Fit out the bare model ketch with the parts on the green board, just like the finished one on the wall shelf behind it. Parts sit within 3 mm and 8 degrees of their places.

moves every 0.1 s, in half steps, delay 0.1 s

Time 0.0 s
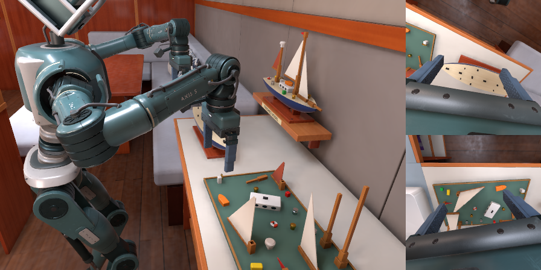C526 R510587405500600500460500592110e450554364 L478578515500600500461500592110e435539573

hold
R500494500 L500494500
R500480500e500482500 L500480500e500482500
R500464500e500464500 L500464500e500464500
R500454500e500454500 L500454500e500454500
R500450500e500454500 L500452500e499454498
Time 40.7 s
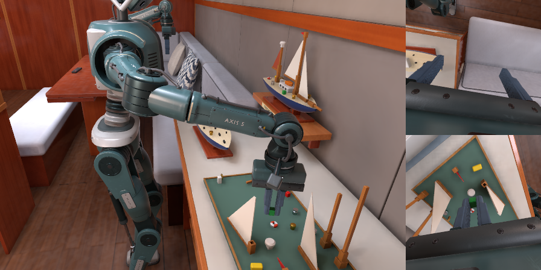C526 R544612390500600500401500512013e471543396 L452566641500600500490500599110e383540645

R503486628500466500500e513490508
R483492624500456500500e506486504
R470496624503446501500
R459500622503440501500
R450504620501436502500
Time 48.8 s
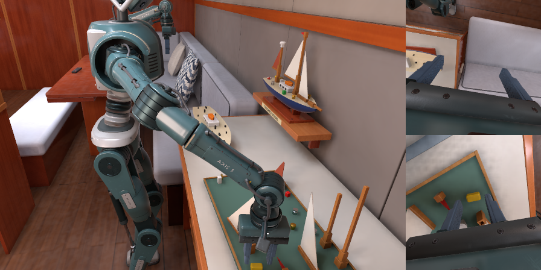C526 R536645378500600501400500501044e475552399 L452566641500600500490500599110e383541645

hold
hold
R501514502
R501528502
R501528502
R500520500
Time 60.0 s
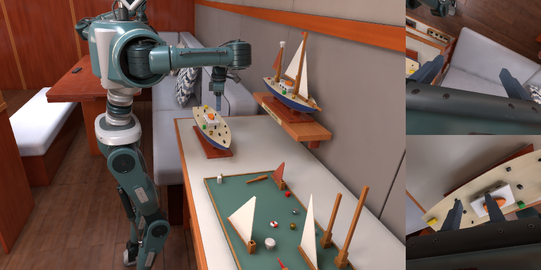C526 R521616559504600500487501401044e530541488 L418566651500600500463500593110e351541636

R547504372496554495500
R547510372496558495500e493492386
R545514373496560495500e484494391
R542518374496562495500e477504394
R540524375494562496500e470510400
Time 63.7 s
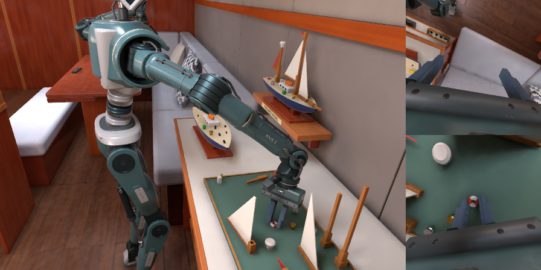C526 R556650416484597480421500562020e505552422 L418566651500600500463500593110e351541636

hold
R500490500
R501472502
R497454516
R490442544
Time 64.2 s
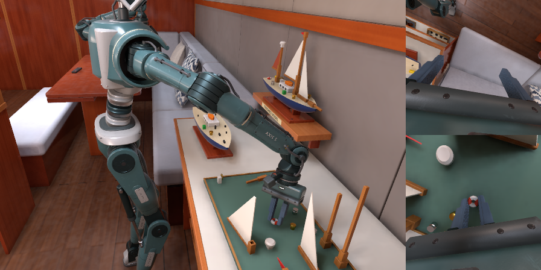C526 R555645417484597480421500562019e502549420 L418566651500600500463500593110e351541636

R483442573
R478450598
R475462612501506502500
R475470620501512502500e525488517
R474474621501516502500
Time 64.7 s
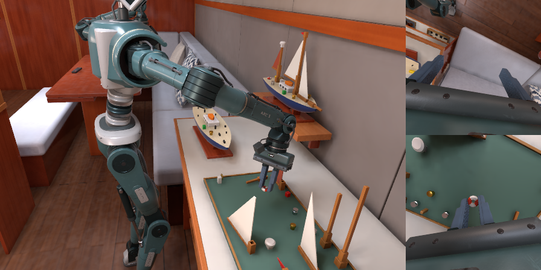C526 R550633440484597481423500564019e500546418 L418566651500600500463500593110e351541636

R472476622501520502500
R467478619501524502500
R465478620500526500500
R461478621500530500500e540492543
R458480618501532502500e541490547
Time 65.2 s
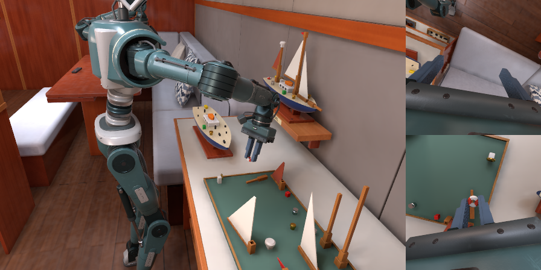C526 R542626474480597484438500579019e509545426 L418566651500600500463500593110e351541636

R457480616503532501500e537490553
R453480615502532499500
R451478616500534500500
R449480617500534500500
R449482617502534499500e533494573
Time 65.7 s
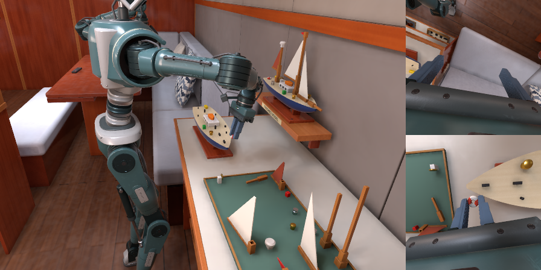C526 R528620509475596491468500595019e522543445 L418566651500600500463500593110e351540635

R450484614502534499500e531492578
R453484615500532500500e528496588
R453486617501530502500e523500592 Le497498499
R454488619503528501500e518500595
R455488617502526499500
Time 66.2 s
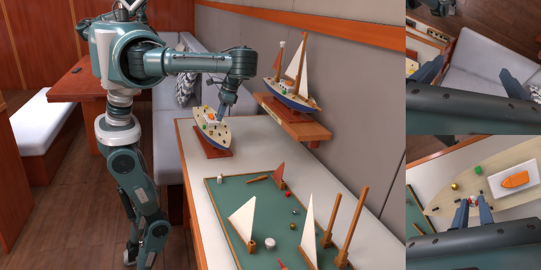C526 R515615541473596499496500600019e530541470 L418566651500600500463500593110e351540636

R455490617500524500500
R458490620500522500500
R460494617502518499500e487504606
R458496620502512499500e478502609
R460502617e468508610
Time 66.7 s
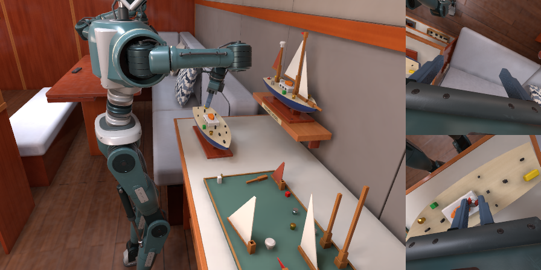C526 R504613571473596503513500599019e529542493 L418566651500600500463500593110e351540635

R461512615e457520610
R464526605e451528603
R471542584
R483550555
R494546525
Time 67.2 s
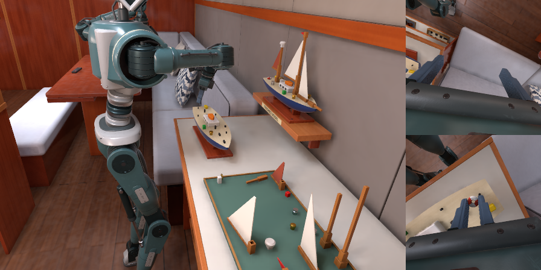C526 R494620598473596503514501599019e518548522 L418566651500600500463500593110e351541636

R502532506
hold
R502504499
hold
hold
hold
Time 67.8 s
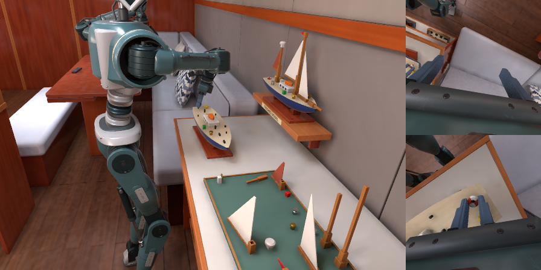C526 R494626600474596504514500599019e515553525 L418566651500600500463500593110e351541636

R503504501
R503506501
R500508500
R502508499
R502508499
R500508500500502500500
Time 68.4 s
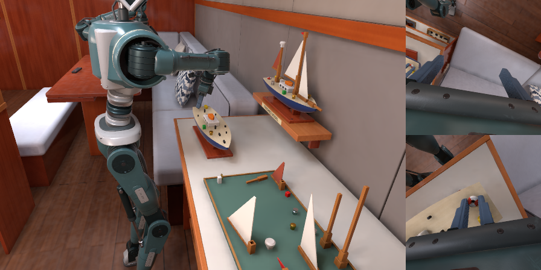C526 R494627600474596504514500599019e514554525 L418566651500600500463500593110e351541636

R500508500
R500506500
hold
R500502500
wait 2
R500502500500500500516
